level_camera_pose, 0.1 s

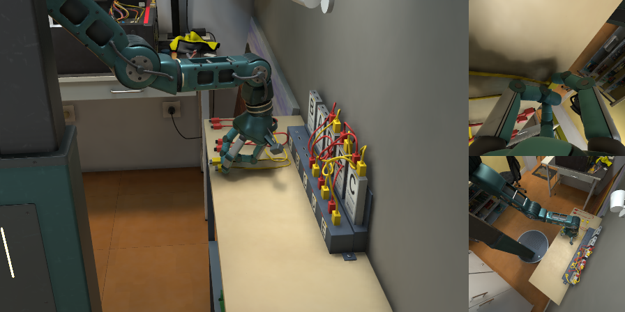R -12 673 1182, -49 87 -4, -87 -49 -7, 17, tips 0 15 119, 15 9 151, -15 9 152. Base. Camera 688, 0 48 88, 100 0 0
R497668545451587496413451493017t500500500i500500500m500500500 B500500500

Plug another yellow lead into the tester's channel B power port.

R497663545458591497410458493002i479487487m521488487
